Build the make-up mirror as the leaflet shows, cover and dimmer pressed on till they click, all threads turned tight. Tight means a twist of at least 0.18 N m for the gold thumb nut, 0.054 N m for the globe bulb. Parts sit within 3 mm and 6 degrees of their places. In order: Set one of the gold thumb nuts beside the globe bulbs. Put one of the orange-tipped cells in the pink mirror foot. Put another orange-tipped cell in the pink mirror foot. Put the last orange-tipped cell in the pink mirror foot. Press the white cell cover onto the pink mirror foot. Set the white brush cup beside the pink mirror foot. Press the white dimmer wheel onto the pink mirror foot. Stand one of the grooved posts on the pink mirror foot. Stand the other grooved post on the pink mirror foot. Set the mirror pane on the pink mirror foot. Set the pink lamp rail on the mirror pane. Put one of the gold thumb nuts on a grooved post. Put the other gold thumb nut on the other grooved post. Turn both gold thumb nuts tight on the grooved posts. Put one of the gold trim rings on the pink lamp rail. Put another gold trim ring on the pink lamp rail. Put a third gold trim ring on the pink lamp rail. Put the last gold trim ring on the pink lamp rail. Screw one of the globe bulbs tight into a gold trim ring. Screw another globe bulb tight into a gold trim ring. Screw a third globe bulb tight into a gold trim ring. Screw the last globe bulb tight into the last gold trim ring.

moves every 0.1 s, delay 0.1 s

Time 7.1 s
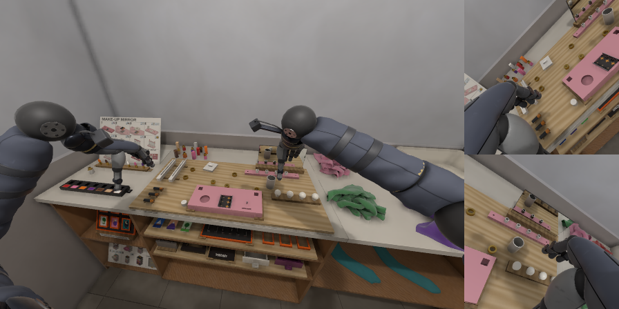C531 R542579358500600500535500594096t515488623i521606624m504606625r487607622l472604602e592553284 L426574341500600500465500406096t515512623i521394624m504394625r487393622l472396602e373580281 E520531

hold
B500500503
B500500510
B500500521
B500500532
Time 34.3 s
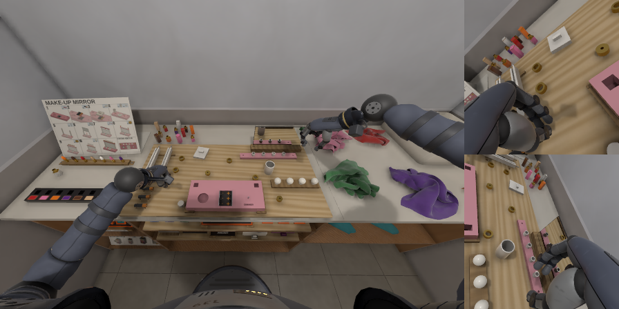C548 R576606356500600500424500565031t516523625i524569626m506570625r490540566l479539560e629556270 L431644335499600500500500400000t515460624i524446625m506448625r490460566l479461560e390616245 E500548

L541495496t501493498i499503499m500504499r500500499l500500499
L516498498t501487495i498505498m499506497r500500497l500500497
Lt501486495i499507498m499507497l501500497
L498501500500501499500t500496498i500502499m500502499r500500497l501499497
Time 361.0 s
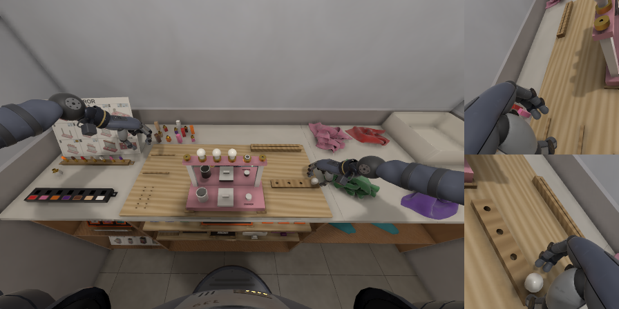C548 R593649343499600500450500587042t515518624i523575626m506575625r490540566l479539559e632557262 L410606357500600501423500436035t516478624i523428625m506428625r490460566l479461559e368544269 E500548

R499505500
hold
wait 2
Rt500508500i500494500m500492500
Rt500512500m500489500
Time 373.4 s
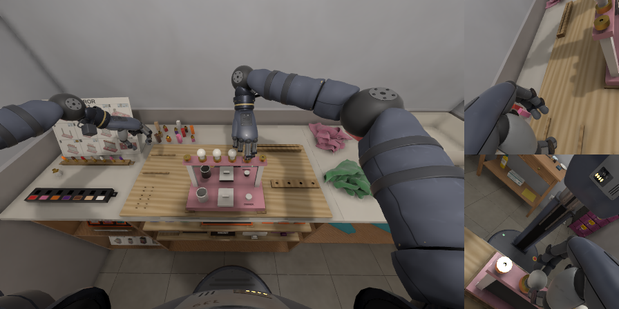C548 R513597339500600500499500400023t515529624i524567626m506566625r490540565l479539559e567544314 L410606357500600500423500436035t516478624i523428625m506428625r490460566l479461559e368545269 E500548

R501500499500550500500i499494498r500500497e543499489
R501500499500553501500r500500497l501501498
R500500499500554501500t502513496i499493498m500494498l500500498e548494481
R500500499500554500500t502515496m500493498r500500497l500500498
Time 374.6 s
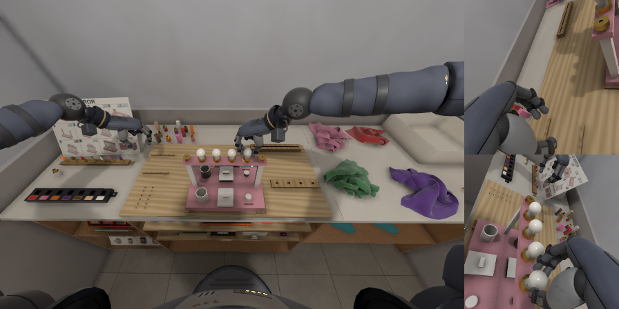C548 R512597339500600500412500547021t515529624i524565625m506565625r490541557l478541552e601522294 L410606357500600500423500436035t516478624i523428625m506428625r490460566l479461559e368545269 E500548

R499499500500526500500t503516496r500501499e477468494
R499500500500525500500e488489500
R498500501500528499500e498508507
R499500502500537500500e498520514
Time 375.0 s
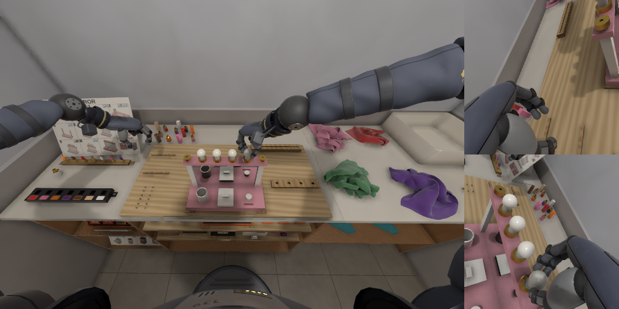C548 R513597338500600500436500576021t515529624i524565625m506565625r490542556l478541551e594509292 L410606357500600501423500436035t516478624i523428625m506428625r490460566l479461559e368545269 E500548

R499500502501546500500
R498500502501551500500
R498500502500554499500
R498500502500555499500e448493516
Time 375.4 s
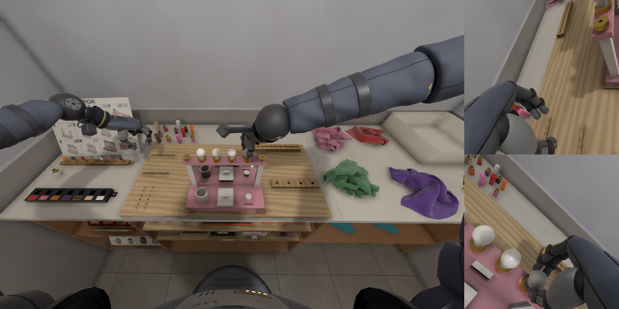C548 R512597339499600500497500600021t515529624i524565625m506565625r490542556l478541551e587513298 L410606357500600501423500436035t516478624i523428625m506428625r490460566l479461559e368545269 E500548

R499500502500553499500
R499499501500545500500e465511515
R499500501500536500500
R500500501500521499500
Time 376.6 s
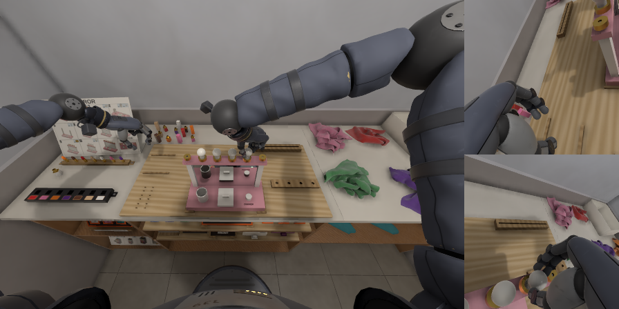C548 R512597339500600501570500571024t515527625i524567625m506566625r490542556l478541551e566515306 L410606357500600501423500436035t516478624i523428625m506428625r490460566l479461559e368545269 E500548

R500500500500469500500i500503500m500503500
R501500500500457500500i500501500
R502500499500450500500e547503487
R501499499500447500500
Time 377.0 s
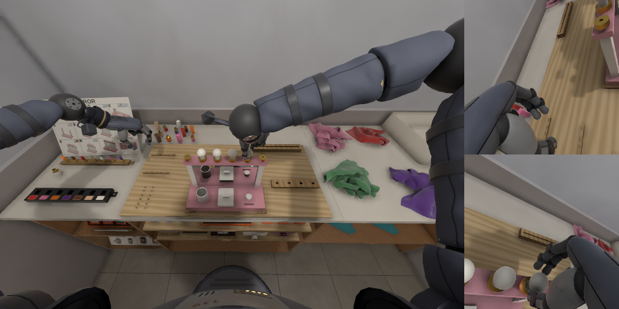C548 R512597339500600500528500596030t515524625i524569625m506570625r490542556l478541551e576515304 L410606357500600501423501436035t516478624i523428625m506428625r490460566l479461559e368545269 E500548

R500499499500447500500e548510483
R501500500500452501500
R501500500500457501500e528504485
R500500499500461500500
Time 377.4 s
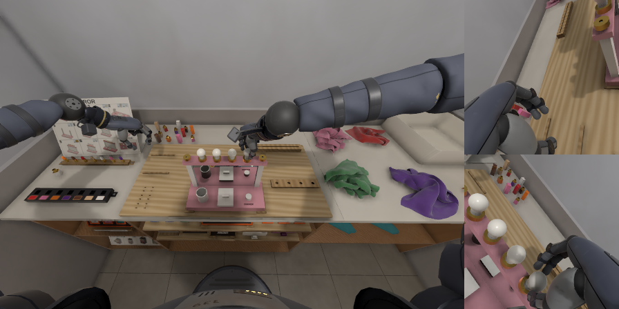C548 R512597339500600500457500590030t515524625i524569625m506570625r490542556l478541551e594519297 L410606357500600501423500436035t516478624i523428625m506428625r490460566l479461559e368545269 E500548

R500499500500464500500t500499500r500499502l500499501
R500500500500467501500r500499504l501497503
R500500501500468501500i499500500l500498505e516534504
R500500501500466500500r500500506e517551508
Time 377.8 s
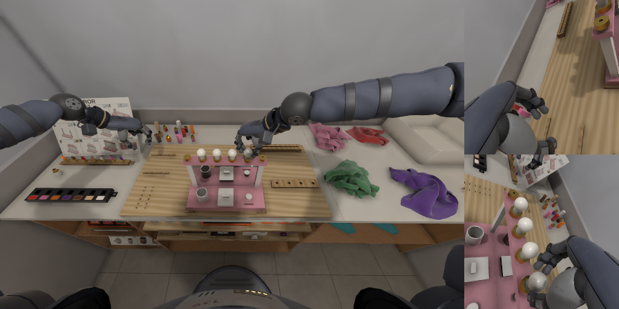C548 R512597339500600500418500557031t515524625i524569625m506570625r490541559l479539553e601521294 L410606357500600501423501436035t516478624i523428625m506428625r490460566l479461559e368545269 E500548

R502501500500464500500t500501500l500500502e509551510
R502501500500462500500l501500502
R500500500501457500500r500500502
R499500500501451500500m501500500l500500502
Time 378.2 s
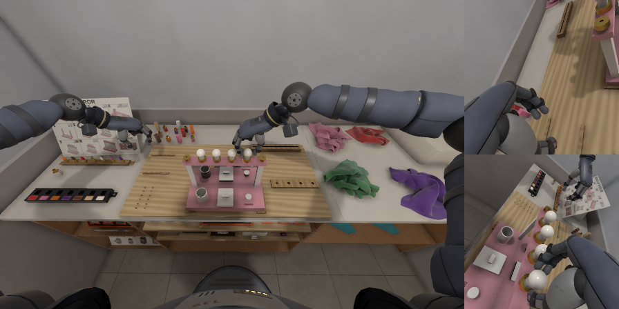C548 R513597339500600500400500507030t515524625i523569625m506570625r490541564l479539557e604541298 L410606357500600501423500436035t516478624i523428625m506428625r490460566l479461559e368545269 E500548

R499500500500447500500r500500502l500500502e466516523
R500500500500446500500
R500500500501446499500e455505522
R500500500501446499500
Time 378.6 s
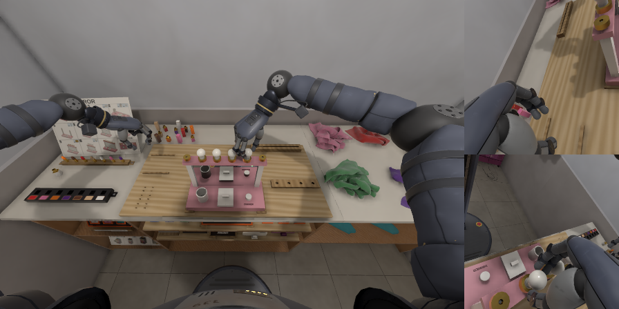C548 R513597339499600500424499436030t515524625i523569625m507569625r490541566l479539559e592548307 L410606357500600501423500436035t516478624i523428625m506428625r490460566l479461559e368545269 E500548

R499500500501446499500e450498517
R499500500501447499500
R500500501501454498500e461486507
R501500501501463498500e469480504
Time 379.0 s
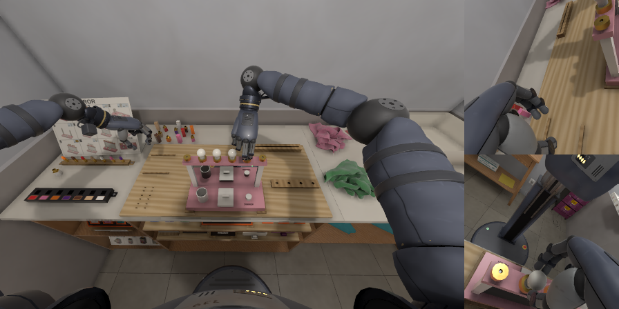C548 R512597339498600500490500400030t515524625i523569625m507569625r490541566l479539559e573549314 L410606357500600501423500436035t516478624i523428625m506428625r490460566l479461559e368545269 E500548

R501499501501478499500
hold
hold
hold
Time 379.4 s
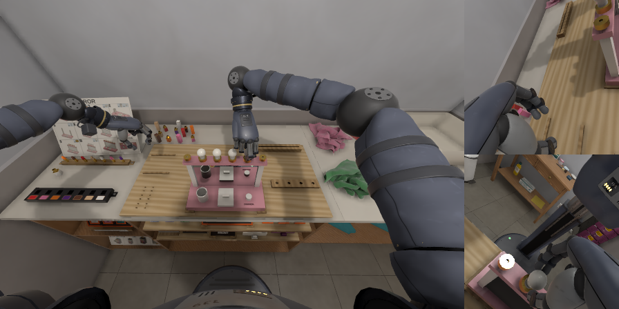C548 R513597339499600500517500401030t515524625i523569625m507569625r490541566l479539559e565544315 L410606357500600501423500436035t516478624i523428625m506428625r490460566l479461559e368545269 E500548

R501500500t500504500i500498500m500497500
Rt500506500i500496500m500495500
Rm500495500
R501500500500501500500t500500499i500496501m499500500
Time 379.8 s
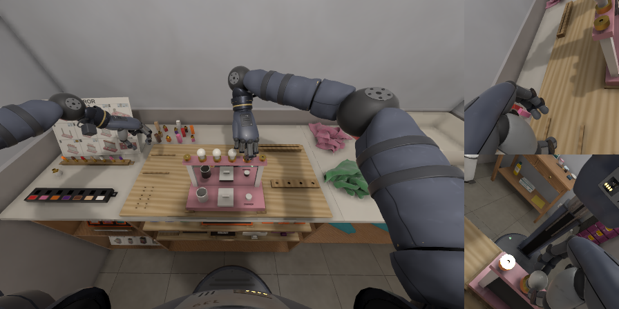C548 R513597339500600500517500401025t515527625i524567625m507567626r490541566l479539559e565544315 L410606357500600501423500436035t516478624i523428625m506428625r490460566l479461559e368545269 E500548

R501500500t500505499i500499500m499497499
R500500500500504500500t501511497i500497499m500495498r500500498l500501499
R500500500500517500500t502517496i499495498m500492497r500500497l501500497e511498498
R500500500500531500500i499494498m500491497l501501497
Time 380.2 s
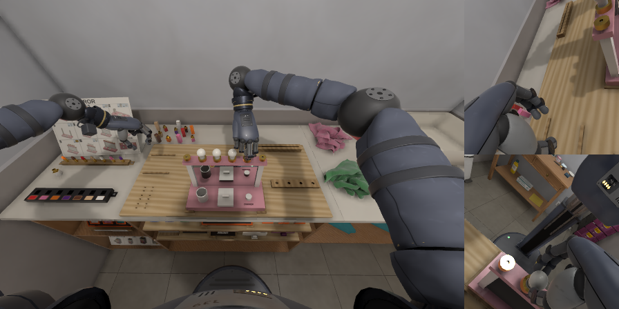C548 R513597339500600500511500401023t515529624i524566625m506567626r490541565l479539558e566544315 L410606357500600501423500436035t516478624i523428625m506428625r490460566l479461559e368545269 E500548

R501500499500543500500t501515496i499493498r500500497
R501500499500550500500r499500497l500500498e543501489
R500500499500553501500l500500498e548495484
R500500499500554501500r500500497l500500498
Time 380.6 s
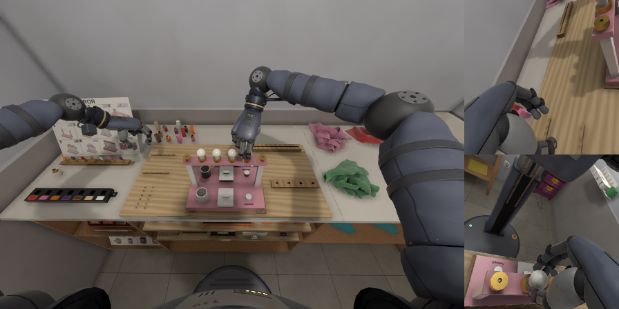C548 R513597339500600501449501414022t516530624i524566625m506567625r490540561l479540555e578545312 L410606357500600501423500436035t516478624i523428625m506428625r490460566l479461559e368545269 E500548

R500500499500554501500e546492478
R500500500500553500500r500501497l500501498
R499500500500552501500e532480477
R499500500500550501500
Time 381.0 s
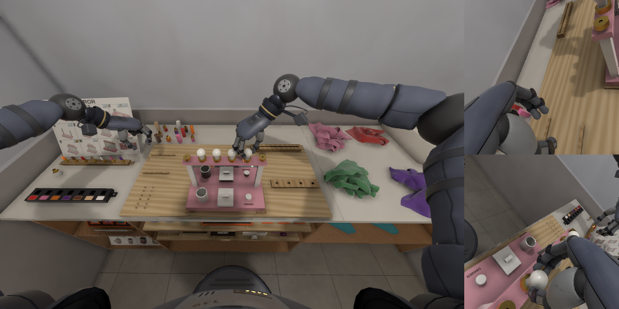C548 R513597339501600500403501476022t516530624i524565625m506566626r490541558l479540553e597541303 L410606357500600501423500436035t516478624i523428625m506428625r490460566l479461559e368545269 E500548

R499500500500543501500r500501498l500501498e512468482
R499500501500536501500
R499500501500532501500e489457489
R499500501500530500500
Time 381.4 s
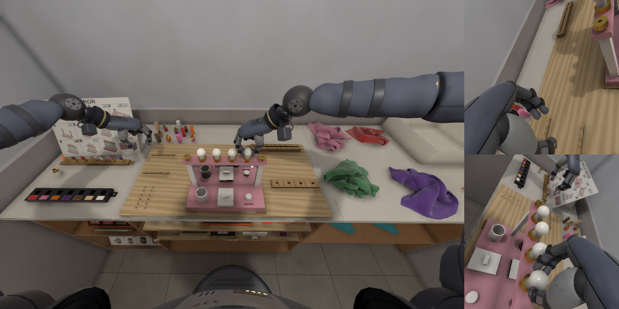C548 R513597339500600500406500535021t516529624i524565625m506566625r490542556l478542551e603528296 L410606357500600501423500436035t516478624i523428625m506428625r490460566l479461559e368545269 E500548

R499500500500528500500e476456491
R500500500499527500500e483474495
R500500501499527500500e493494501
R500501501500530500500e500511508
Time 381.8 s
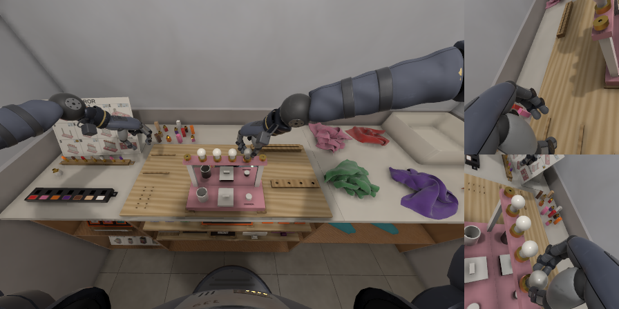C548 R513597339500600500428500569022t516529624i524565625m506566626r490542556l478542551e595511292 L410606357500600501423500436035t516478624i523428625m506428625r490460566l479461559e368545269 E500548

R500500501501538500500e501524515
R500500502500546501500
R500500502500551501500
R500500502500553500500t499515496r499501500
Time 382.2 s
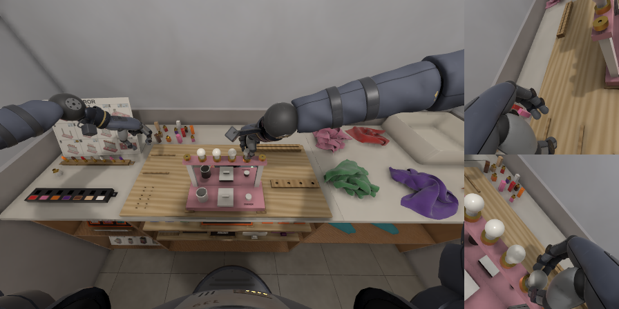C548 R512598339499600500478500598021t516529624i524565625m506566626r490542556l478542551e593517297 L410606357500600501423500436035t516478624i523428625m506428625r490460566l479461559e368545269 E500548

R500500501500554500500
R501500501500553500500e451497514
R502500501500546499500
R502500501500535499500
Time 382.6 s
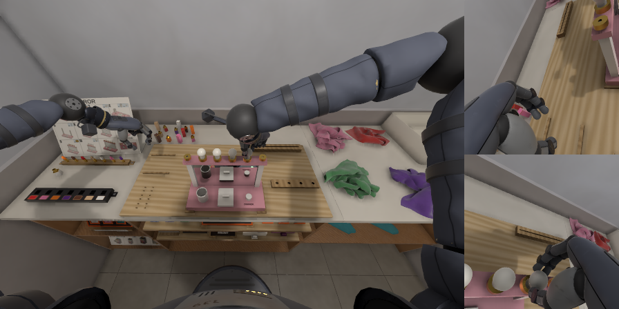C548 R512597339499600500552500585022t515529625i524565625m506566626r489543556l478542551e575516304 L410606357500600501423500436035t516478624i523428625m506428625r490460566l479461559e368545269 E500548

R502500500500520500500
R502500500
hold
hold
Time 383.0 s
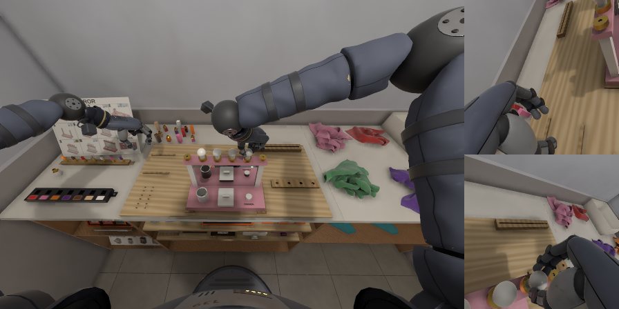C548 R512597339499600501571500570022t515529625i524565625m506566626r489543556l478542551e567517306 L410606357500600501423500436035t516478624i523428625m506428625r490460566l479461559e368545269 E500548

Rt501512497i499495499m500494498
Rt500504499i500498499m500498499
R502500501500499500500t500499500i500501500m500501500
R502500500500496500500t500498500i500502500m500502500
R501500500500483500500t500498500i500504500m500504500
R501500500500469500500t500498500e524496493
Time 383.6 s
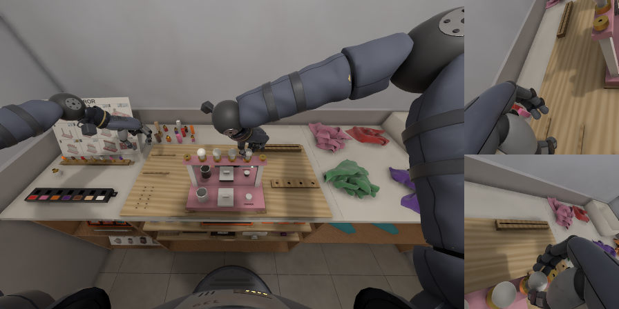C548 R513597339500600501568500574026t515525625i524566625m506567626r489543556l478542551e569516306 L410606357500600501423500436035t516478624i523428625m506428625r490460566l479461559e368545269 E500548

R501500500500457500500
R501500499500450500500e545502487
R501500499500446500500t499500499
R500500499500446500500e548510482
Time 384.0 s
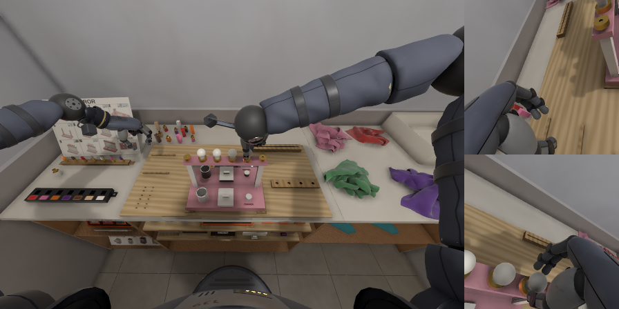C548 R513598339500600500509500600031t515524625i524569625m506570626r489543556l478542551e586517301 L410606357500600501423501436035t516478624i523428625m506428625r490460566l479461559e368545269 E500548

R500500499500450500500
R500500499500453500500r500498502l500499501e529505485
R500500500500458501500m500499500r500499504l501498505e518500488
R500499501500464501500t501500501l500499504
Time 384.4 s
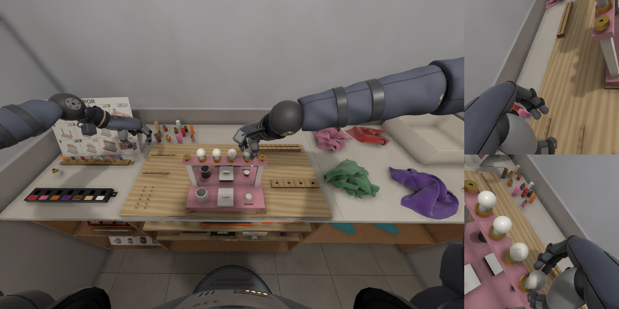C548 R513598338501600500447501585031t514524624i524569625m506570626r490542557l478541551e597520296 L410606357500600501423500436035t516478624i523428625m506428625r490460566l479461559e368545269 E500548

R500499501500467501500r500499506l501499506
R500499501500467501500t501501500e517538505
R500500501500466500500r500499505l501499504e517554509
R502501500500464500500r500500502e508556511
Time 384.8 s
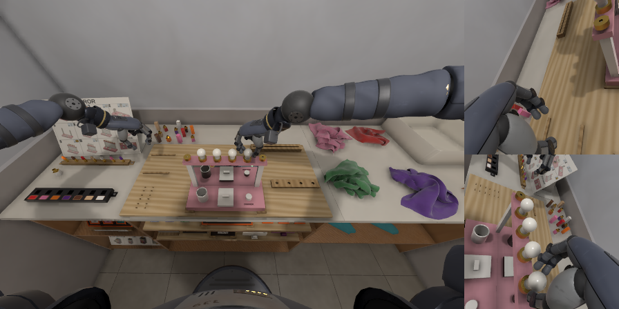C548 R513597339500600500413500548031t515524625i524569625m506569626r490540563l479539558e603527295 L410606357500600501423501436035t516478624i523428625m506428625r490460566l479461559e368545269 E500548

R501501500500460500500e496552514
R500500500501453500500
R500500500501448500500r500500501
R499500500500446500500
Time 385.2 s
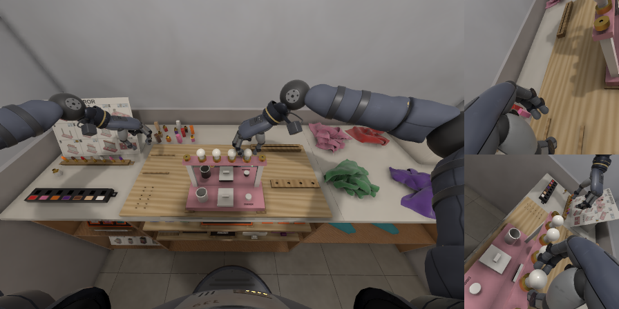C548 R513598339500600500402500482030t515524624i524569625m506569625r490540565l479539560e599550303 L410606357500600501423500436035t516478624i523428625m506428625r490460566l479461559e368545269 E500548

R500500500500446500500
R500500500501446500500e452498522
R500500500501445499500e450491519
R500499500501445498500
